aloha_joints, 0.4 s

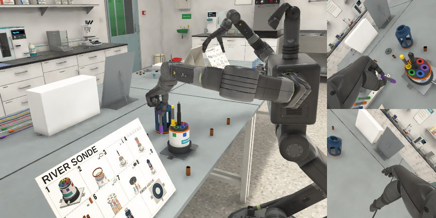R joints 110 82 -59 105 -90 101 -158, 382 -439 386, 0 0 -100, 100 0 0, 96, tips 15 -12 123, 21 106 124, 4 106 125, -13 107 122, -28 104 102. L joints 123 55 -115 101 100 -50 8, 527 225 224, 1 1 -100, -82 58 0, 1, tips 15 -34 124, 16 -57 126, 7 -45 65, -10 -42 58, -22 -41 52. Torso joints 261. Base. Camera 199 1235 626, 28 -90 -34, -96 -28 -3
[2.144, 0.967, -2.000, 1.759, 1.751, -0.877, 0.144, 0.02, 0.015, -0.034, 0.124, 0.016, -0.057, 0.126, 0.007, -0.045, 0.065, -0.010, -0.042, 0.058, -0.022, -0.041, 0.052, 1.917, 1.437, -1.024, 1.828, -1.568, 1.760, -2.763, 1.00, 0.015, -0.012, 0.123, 0.021, 0.106, 0.124, 0.004, 0.106, 0.125, -0.013, 0.107, 0.122, -0.028, 0.104, 0.102, 0.261, 0.000, 0.000, 0.000]

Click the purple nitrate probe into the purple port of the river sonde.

[2.166, 1.009, -1.889, 1.845, 1.967, -0.988, -0.151, 0.00, 0.016, -0.043, 0.122, 0.017, -0.049, 0.123, 0.006, -0.045, 0.065, -0.010, -0.042, 0.058, -0.021, -0.040, 0.053, 1.915, 1.438, -1.025, 1.829, -1.568, 1.757, -2.763, 1.00, 0.015, -0.012, 0.123, 0.021, 0.106, 0.124, 0.004, 0.106, 0.125, -0.013, 0.107, 0.122, -0.028, 0.104, 0.102, 0.262, 0.000, 0.000, 0.000]
